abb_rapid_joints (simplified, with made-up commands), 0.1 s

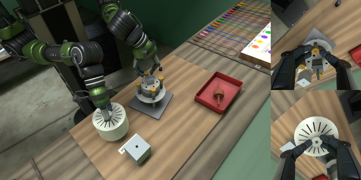R joints -19 -3 106 -29 -76 -132, 485 -135 142, 0 0 -100, -88 47 0, 19, tips 0 -18 144, 12 18 146, -12 19 146. L joints -27 -2 108 -38 -92 -113, 454 108 160, 0 0 -100, 69 73 0, 21, tips 0 20 145, 12 -19 146, -12 -19 147. Torso joints 759. Base. Camera 842 -254 658, -53 39 -75, 69 72 -11
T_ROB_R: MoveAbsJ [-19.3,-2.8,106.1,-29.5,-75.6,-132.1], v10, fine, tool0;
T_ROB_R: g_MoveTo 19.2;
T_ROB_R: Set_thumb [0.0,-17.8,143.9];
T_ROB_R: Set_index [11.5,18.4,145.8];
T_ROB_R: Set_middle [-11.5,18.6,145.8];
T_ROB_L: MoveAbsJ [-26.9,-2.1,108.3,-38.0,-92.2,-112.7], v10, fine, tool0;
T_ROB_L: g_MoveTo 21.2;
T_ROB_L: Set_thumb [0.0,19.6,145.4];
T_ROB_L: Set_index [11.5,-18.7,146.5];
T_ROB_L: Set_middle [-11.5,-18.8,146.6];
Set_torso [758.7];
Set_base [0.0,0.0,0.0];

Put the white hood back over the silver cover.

T_ROB_R: MoveAbsJ [-19.3,-2.9,106.2,-29.5,-75.7,-132.1], v10, fine, tool0;
T_ROB_R: g_MoveTo 4.6;
T_ROB_R: Set_thumb [0.0,3.6,134.7];
T_ROB_R: Set_index [11.5,-1.1,137.3];
T_ROB_R: Set_middle [-11.5,-1.1,137.9];
T_ROB_L: g_MoveTo 16.7;
T_ROB_L: Set_thumb [0.0,15.6,145.4];
T_ROB_L: Set_index [11.5,-14.7,146.5];
T_ROB_L: Set_middle [-11.5,-14.8,146.6];
Set_base [0.2,-0.1,0.0];
